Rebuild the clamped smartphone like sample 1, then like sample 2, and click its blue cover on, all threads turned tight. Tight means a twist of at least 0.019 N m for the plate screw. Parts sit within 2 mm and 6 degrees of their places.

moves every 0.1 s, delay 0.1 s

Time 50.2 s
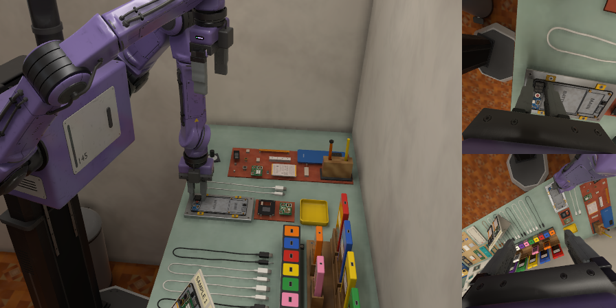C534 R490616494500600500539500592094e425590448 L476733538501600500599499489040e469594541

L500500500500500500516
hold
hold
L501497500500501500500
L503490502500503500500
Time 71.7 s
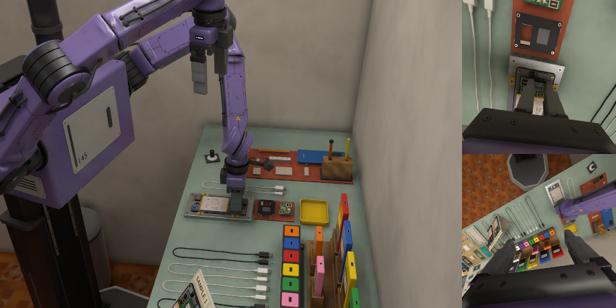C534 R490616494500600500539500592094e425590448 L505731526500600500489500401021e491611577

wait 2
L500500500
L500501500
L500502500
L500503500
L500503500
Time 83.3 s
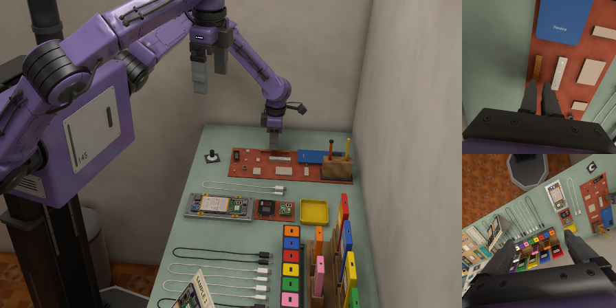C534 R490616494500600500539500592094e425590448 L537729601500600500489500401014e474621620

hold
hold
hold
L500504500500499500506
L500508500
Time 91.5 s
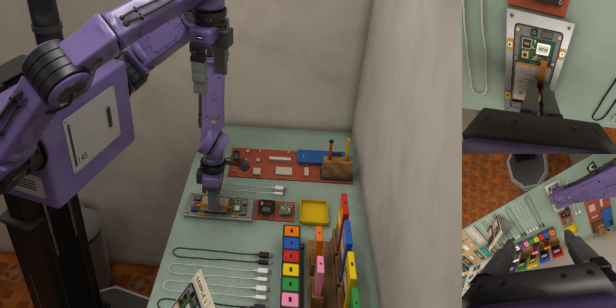C534 R490616494500600500539500592094e425589448 L488732526500600500489500401010e482599559

L500502500
hold
L500501500
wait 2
L500501500500500500506
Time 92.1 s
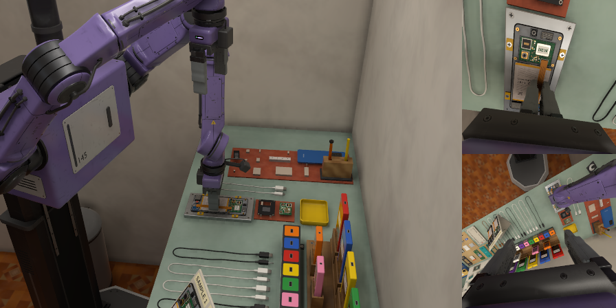C534 R490616494500600500539500592094e425589448 L488732526500600500489500401010e482600558

hold
hold
hold
L500498500
L500494500
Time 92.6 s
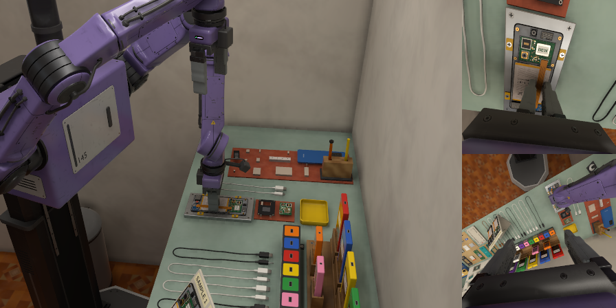C534 R490616494500600500539500592094e425589448 L488732526500600500489500401016e482600558

L500493500500500499500
L499494500
hold
hold
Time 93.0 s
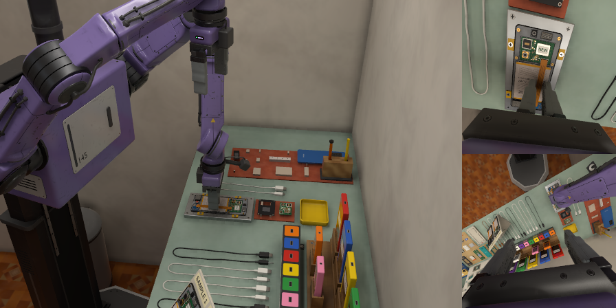C534 R490616494500600500539500592094e425589448 L488731526500600500489500401016e481598559

hold
hold
L500500500500500500484
hold
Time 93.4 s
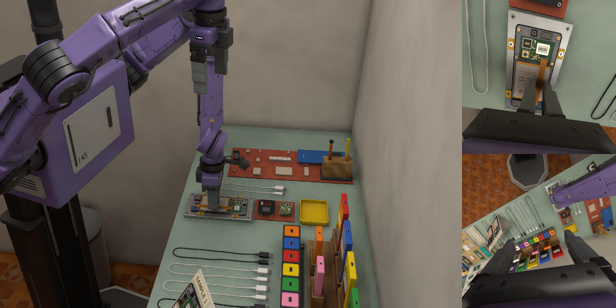C534 R490616494500600500539500592094e425589448 L488730526501600500489500401016e481598559

hold
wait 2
L500501500
L500503501
L500504500
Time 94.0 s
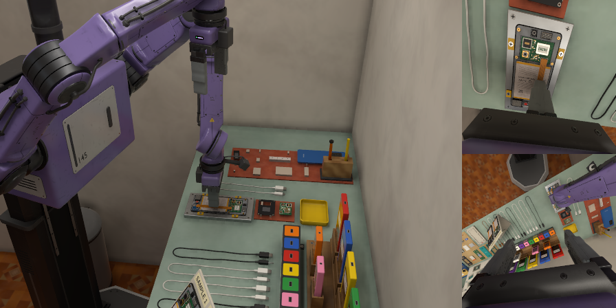C534 R490616494500600500539500592094e425589448 L488730526501600500489500401000e481598559

L501504500
L501503500
L501503500
L500504500
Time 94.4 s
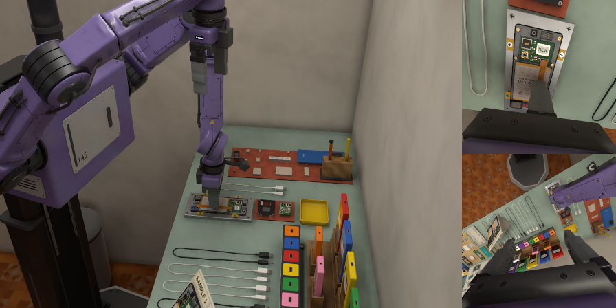C534 R490616494500600500539500592094e425589448 L488732526501600500489500401000e481599558

L500505500
L500506500
L500507500500500501500
hold
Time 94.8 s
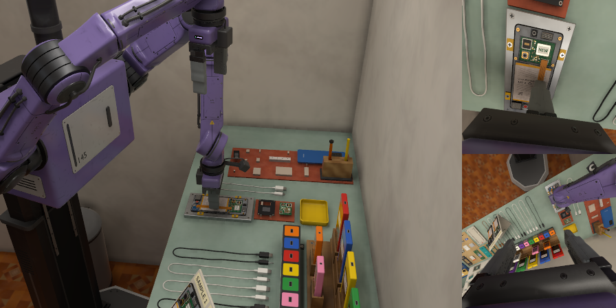C534 R490616494500600500539500592094e425589448 L488732526501600500489500401000e482599557

hold
L500505500
L500503500
L500502500
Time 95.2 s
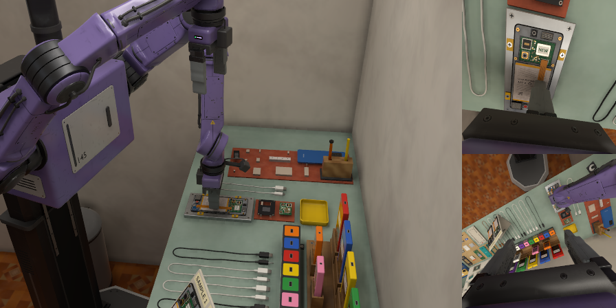C534 R489616494500600500539500592094e425589448 L488732526500600500489500401000e482600558

L500501500
L500500500
hold
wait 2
L501494503500500500521
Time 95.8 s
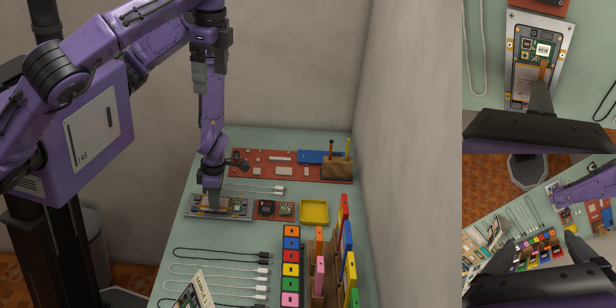C534 R490616494500600500539500592094e425589448 L488732526500600500489500401000e482599558

L503488508
L509487522
L516490537
L521495552
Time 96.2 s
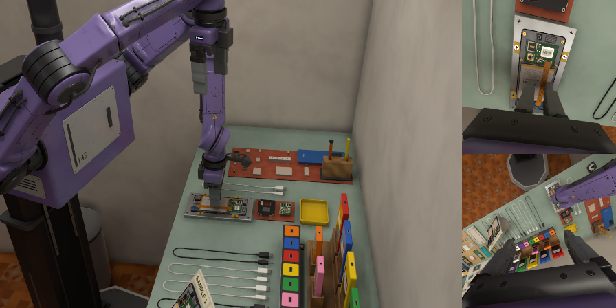C534 R490616493500600500539500592094e425589448 L490729530500600500489500401021e481598562

L525498561
L527500565
L528501567
L528500567500501499500
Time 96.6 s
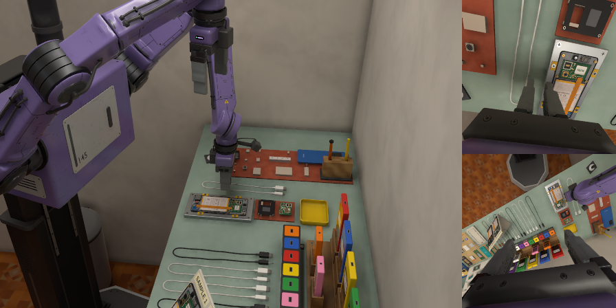C534 R490616494500600500539500592094e425589448 L498728548500600499489499401021e481598580

L527500567
L524501563
L522502555501501500500
L517505541
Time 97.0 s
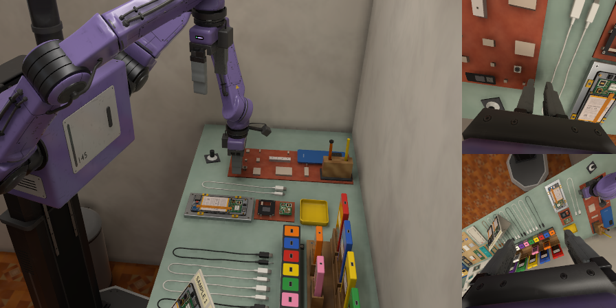C534 R490616494500600500539500592094e425589448 L506728569500600499488499401021e477601600

L512507527
L506506514
hold
hold
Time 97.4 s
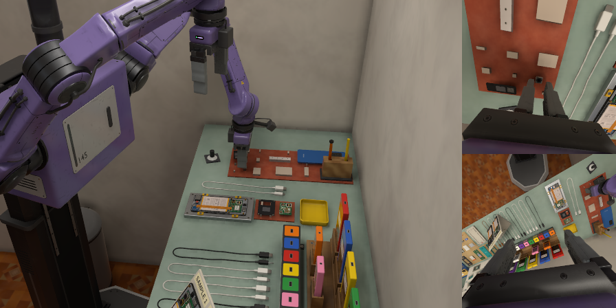C534 R490616494500600500539500592094e425589448 L510730578500600500487500401021e475605608

hold
L500504500500499500500
L500507500500498500500
L500509500
L500508500
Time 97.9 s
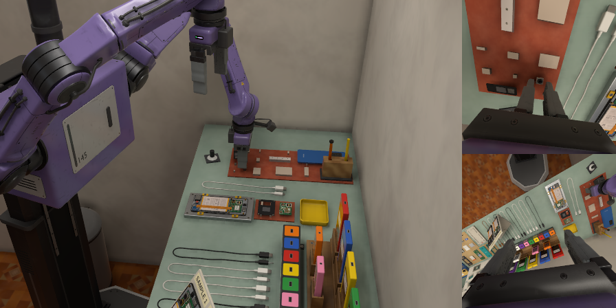C534 R490616494500600500539500592094e425589448 L510731578500600500488500401021e475605607

L500505500500499500500
L500503500
hold
hold
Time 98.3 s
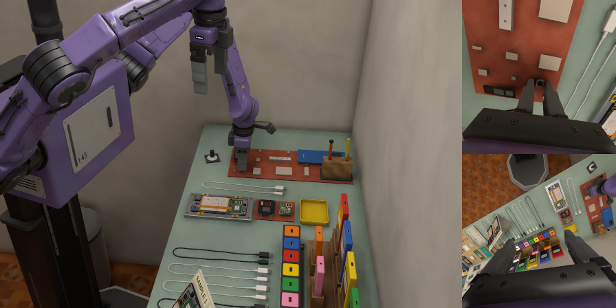C534 R490616494500600500539500592094e425589448 L510733578500600500489500401021e477607607

hold
L500500500500500500492
hold
L500500500500500500494
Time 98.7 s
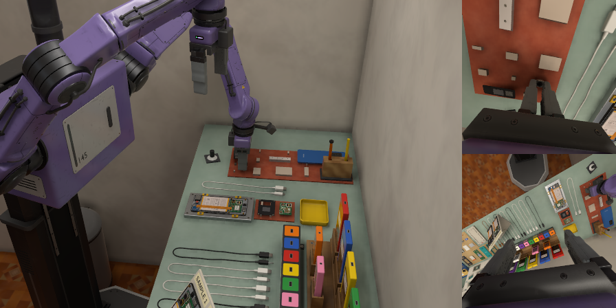C534 R490616494500600500539500592094e425589448 L510733578500600500489500401014e477607607

hold
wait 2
L500495499e496498502
L499488498e492494503
L498483487e493490497
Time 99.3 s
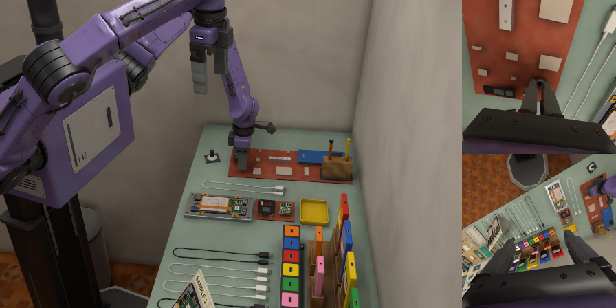C534 R490616494500600500539500592094e425589448 L510733578500600500489500401013e477607607

L496483469e501488485
L495488450e512489469
L494493436e519492456
L493497428e522495448
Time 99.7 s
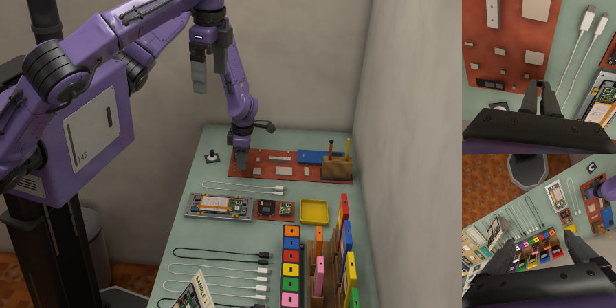C534 R490616494500600500539500592094e425590448 L509728569500600500490500401013e476603603

L492499424e521498445
L491501426
L491502431499501500500
L493504445
